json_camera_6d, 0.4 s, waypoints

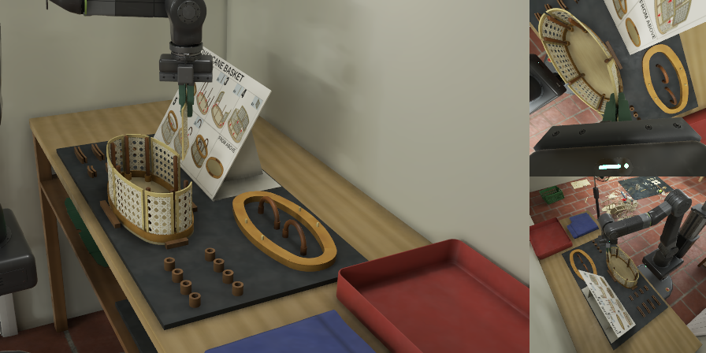R -170 -144 1541, -4 89 44, 100 1 7, 2. Base. Camera 824, 4 -90 -44
{"arm": {"position": [-0.170, -0.144, 1.541], "rotation": [-0.055, -0.446, 0.893, 0.998, 0.012, 0.067], "gripper": 0.002}, "base": [0.000, 0.000, 0.000]}

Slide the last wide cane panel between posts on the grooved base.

{"arm": {"position": [-0.171, -0.049, 1.583], "rotation": [-0.286, -0.431, 0.856, 0.958, -0.091, 0.273], "gripper": 0.000}, "base": [0.000, 0.000, 0.000]}
